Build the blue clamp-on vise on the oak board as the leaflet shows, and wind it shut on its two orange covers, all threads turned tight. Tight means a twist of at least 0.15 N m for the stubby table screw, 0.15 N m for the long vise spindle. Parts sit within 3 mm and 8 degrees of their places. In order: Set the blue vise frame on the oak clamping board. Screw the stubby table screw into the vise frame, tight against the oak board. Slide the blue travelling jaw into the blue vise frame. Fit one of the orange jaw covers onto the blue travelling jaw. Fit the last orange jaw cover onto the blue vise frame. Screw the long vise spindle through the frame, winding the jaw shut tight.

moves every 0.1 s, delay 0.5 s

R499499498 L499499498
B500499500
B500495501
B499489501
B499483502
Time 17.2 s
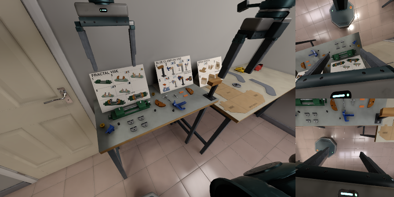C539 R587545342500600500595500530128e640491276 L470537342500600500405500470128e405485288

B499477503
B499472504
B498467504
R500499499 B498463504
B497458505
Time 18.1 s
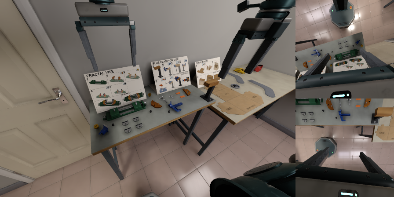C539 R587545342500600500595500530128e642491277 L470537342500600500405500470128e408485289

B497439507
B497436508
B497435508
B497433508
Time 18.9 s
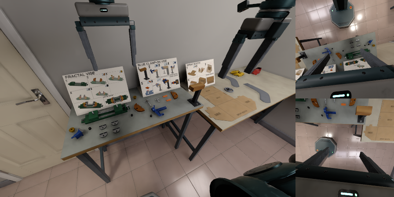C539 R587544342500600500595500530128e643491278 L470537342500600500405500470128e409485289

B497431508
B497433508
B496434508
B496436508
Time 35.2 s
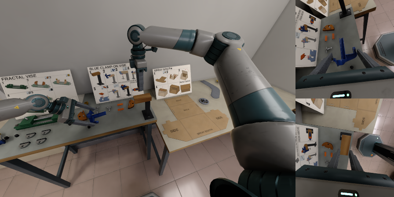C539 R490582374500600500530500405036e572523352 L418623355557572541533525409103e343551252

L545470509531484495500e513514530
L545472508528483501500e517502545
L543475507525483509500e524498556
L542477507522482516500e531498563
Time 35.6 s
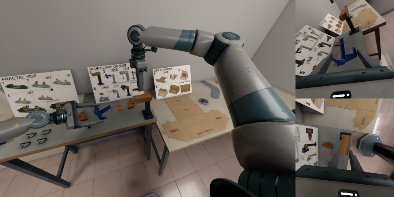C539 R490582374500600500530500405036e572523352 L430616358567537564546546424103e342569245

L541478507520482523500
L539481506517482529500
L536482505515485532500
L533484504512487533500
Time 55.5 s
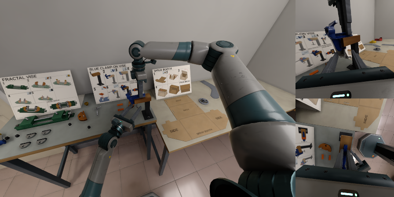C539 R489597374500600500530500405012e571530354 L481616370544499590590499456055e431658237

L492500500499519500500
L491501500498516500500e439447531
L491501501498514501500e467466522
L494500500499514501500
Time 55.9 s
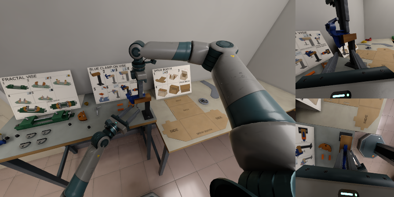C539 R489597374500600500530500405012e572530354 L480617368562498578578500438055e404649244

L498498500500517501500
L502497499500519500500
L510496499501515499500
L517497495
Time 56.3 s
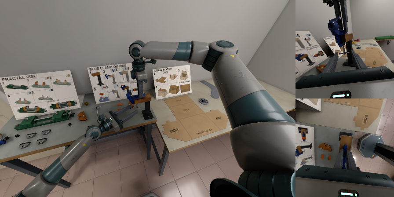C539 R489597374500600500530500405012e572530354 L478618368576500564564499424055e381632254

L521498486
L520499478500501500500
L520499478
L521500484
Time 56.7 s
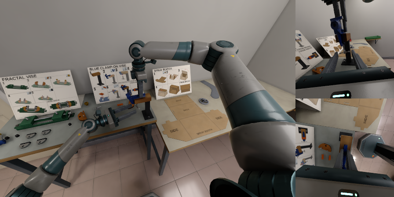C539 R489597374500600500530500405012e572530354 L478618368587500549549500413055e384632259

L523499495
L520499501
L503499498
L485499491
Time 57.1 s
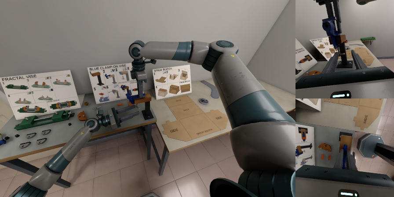C539 R489597374500600500530500405012e572530354 L485618363589500546546500411055e385633258

L471499487
L467499492
L469499510
L476499527
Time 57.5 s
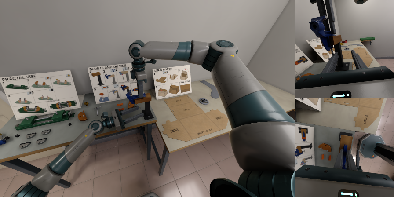C539 R489597374500600500530500405012e572530354 L491618362589500546546500411055e387633260

L491499532
L507499524
L517499504
L519499487
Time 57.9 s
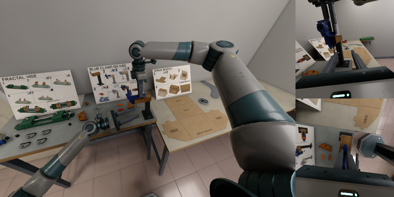C539 R489597374500600500530500405012e572530354 L481618360589500546546500411055e382633255

L518499474
L518499471
L521499481
L521499495
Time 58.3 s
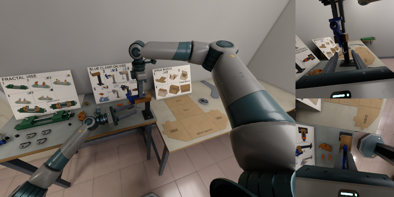C539 R489597374500600500530500405012e572530354 L480618368589499546546500411055e386632261

L521499504
L516500505
L500500498
L483499490
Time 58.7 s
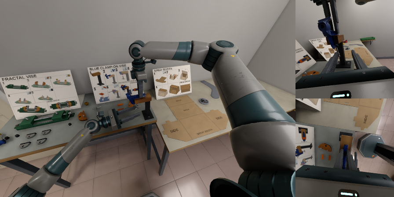C539 R489597374500600500530500405012e572530354 L486618361588500547547500412056e385633257

L470499487
L466499492
L469499511
L475499527
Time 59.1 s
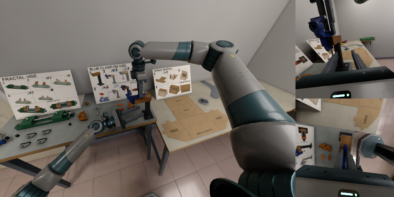C539 R489597374500600500530500405012e572530354 L491618362589500546546500411055e387633260

L492499532
L507499524
L517499504
L518499487
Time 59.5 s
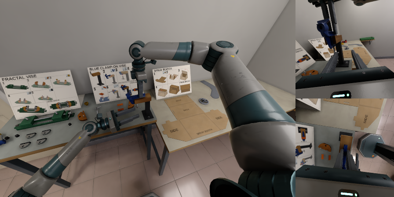C539 R489597374500600500530500405012e572531354 L481618360589500546546500411055e383633255

L518499474
L518499471
L521499481
L522499494
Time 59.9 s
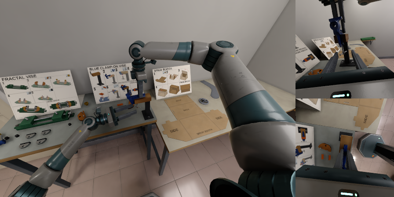C539 R489597374500600500530500405012e572531354 L480618368589499546546500411055e386632261

L521499504
L515499506
L499499498
L482499490
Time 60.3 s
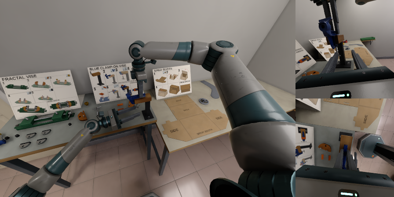C539 R489597374500600500530500405012e572530354 L486618361588500547547500412056e385633257

L470499486
L467499492
L469499511
L475499528
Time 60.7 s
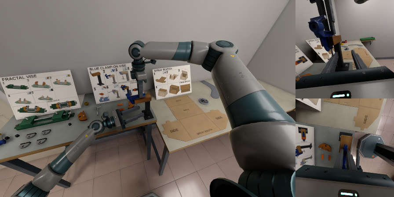C539 R489597374500600500530500405012e572530354 L491618362589500546546500411055e387633260

L491499532
L507499524
L517499504
L519499487
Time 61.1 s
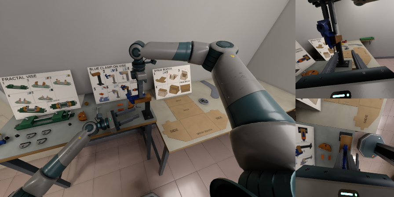C539 R489597374500600500530500405012e572531354 L481618360589500546546500411055e383633255

L518499474
L518499470
L520499481
L521499494
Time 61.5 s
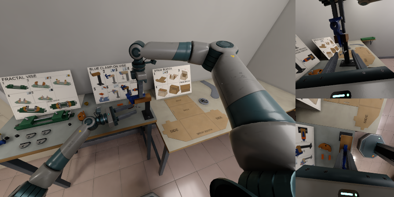C539 R489597374500600500530500405012e572531354 L480618368589499546546500411055e386632261

L521499505
L516499506
L499500498
L482499490
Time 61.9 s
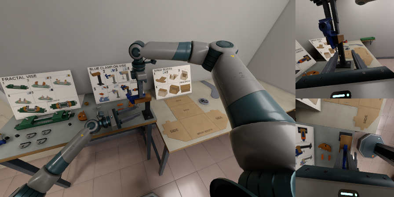C539 R489597374500600500530500405012e572531354 L486618361588500547547500412056e385633257

L471499487
L472498489
L480499493
L488499496
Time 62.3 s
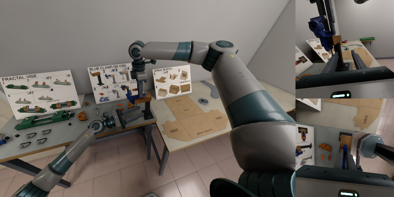C539 R489597374500600500530500405012e572530354 L491618362589500546546500411055e387633260

hold
hold
hold
L498499501
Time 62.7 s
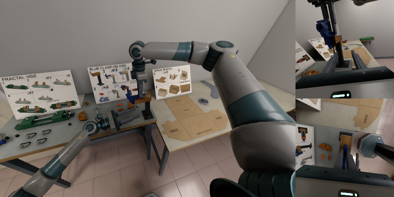C539 R489597374500600500530500405012e572531354 L482618359589500546546500411055e382633254

L492499515
L487499529
L494499533
L507500525
L517499506
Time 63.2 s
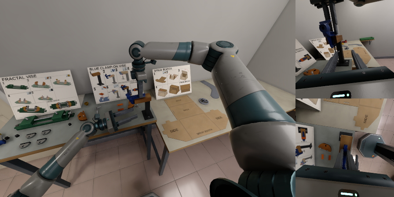C539 R489597374500600500530500405012e572531354 L481618359589500546546500411055e382633253

L518499488
L517499475
L517499470
L520499480500500500500
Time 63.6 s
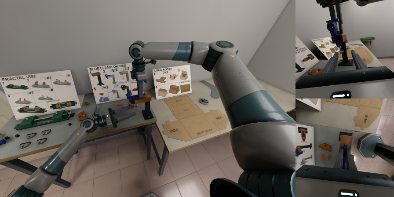C539 R489597374500600500530500405012e572531354 L478618367589499546546500411055e386632260

L522500493
L521499504
L517499506
L501499499
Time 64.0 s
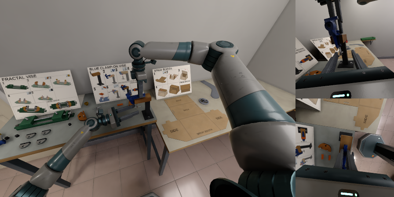C539 R489597374500600500530500405012e572530354 L484618364589500546546500411056e385633258

L484499491
L470499487
L466499490
L468499508
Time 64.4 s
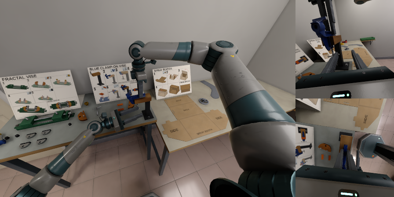C539 R489597374500600500530500405012e572530354 L490618362588500547547500412055e387633260

L475500526
L490499533
L506499526
L516499506
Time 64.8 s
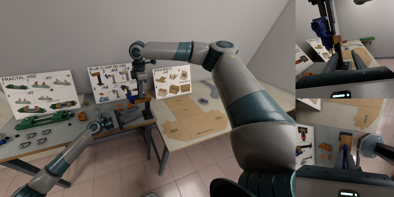C539 R489597374500600500530500405012e572531354 L485618360588500547547500412055e383633255

L518499488
L518499474e492500490
L518499470e491500488
L521499480
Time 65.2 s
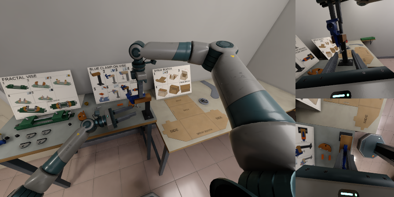C539 R489597374500600500530500405012e572531354 L478618367589500546546500411055e386632260

L522499494
L521499504
L516499506
L501499498
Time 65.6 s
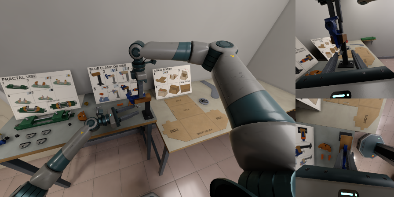C539 R489597374500600500530499405012e572530354 L484618364588500547547500412056e384632258

L483499491
L470499487
L466499490
L469499508
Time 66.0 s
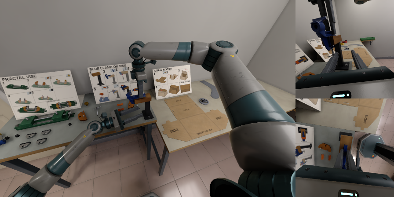C539 R489597374500600500530500405012e572530354 L490618362588500547547500412055e386633260

L474499526
L490499532
L506499526
L517499506
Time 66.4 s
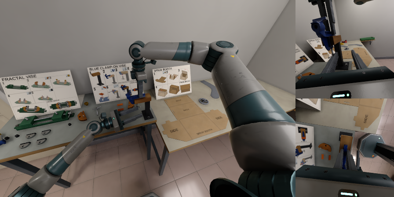C539 R489597374500600500530500405012e572531354 L485618360588500547547500412055e382632255

L519499488
L518499475
L518499471
L519499480
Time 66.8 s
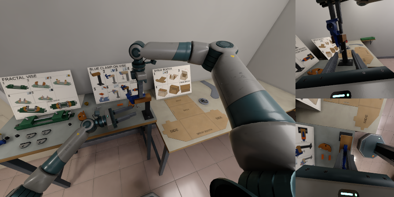C539 R489597374500600500530500405012e572531354 L478618367589500546546500411055e385632260

L521499493
L521499504
L517499506
L501499499
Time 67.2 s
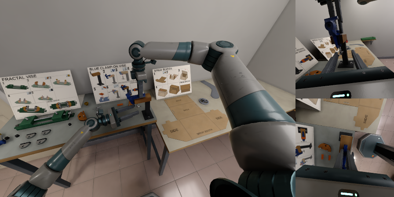C539 R489597374500600500530500405012e572531354 L484618364588500547547500412056e384632258

L483499490
L470499486
L467500490
L469499508
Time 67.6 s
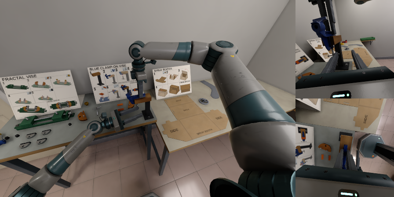C539 R489597374500600500530500405012e572530354 L490618362588500547547500412055e386633260

L474499526
L490499533
L506499526
L517499506
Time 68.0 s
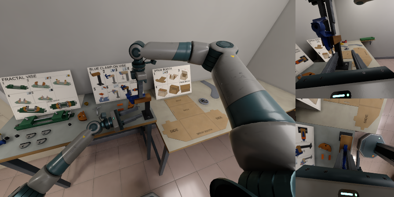C539 R489597374500600500530500405012e572531354 L485618360588500547547500412055e382632255

L518499488
L517499475
L517499471
L520499480
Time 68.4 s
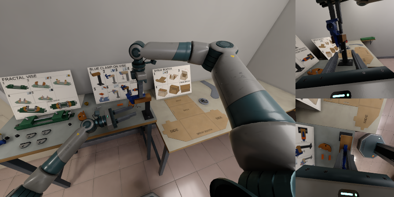C539 R489597374500600500530500405012e572531354 L478618367589500546546500411055e385632260

L522499493
L522499504
L517499506
L501499499
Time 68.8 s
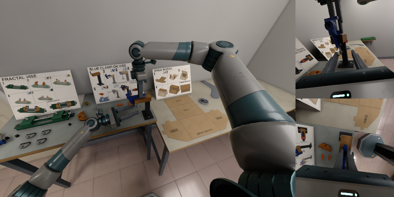C539 R489597374500600500530500405012e572531354 L484618364588500547547500412056e384632258

L483499491
L470499486
L466499490
L469499508
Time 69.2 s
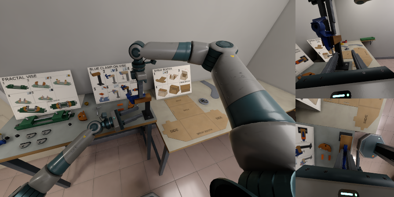C539 R489597374500600500530500405012e572530354 L490618362588500547547500412055e386633260

L474499526
L490499532
L506499526
L516499506
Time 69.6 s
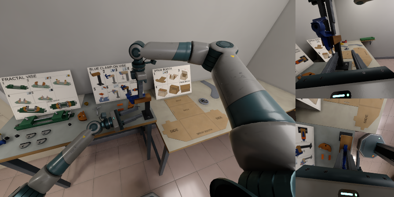C539 R489597374500600500530500405012e572531354 L485618360588500547547500412055e382633255

L518499488
L517499475
L518499471
L520499480
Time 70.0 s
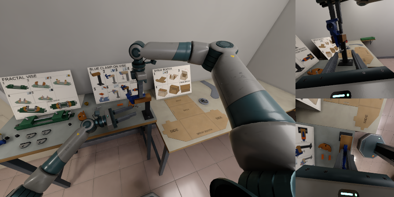C539 R489597374500600500530500405012e572531354 L478618367589500546546500411055e385632260

L522499493
L521499504
L517499507
L501499499
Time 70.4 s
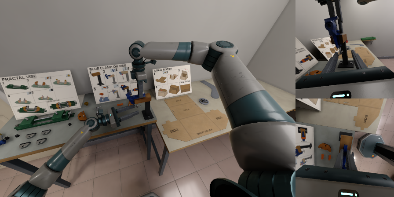C539 R489597374500600500530500405012e572531354 L484618364588500547547500412056e384633258

L483499490
L470499486
L468499487
L478499492
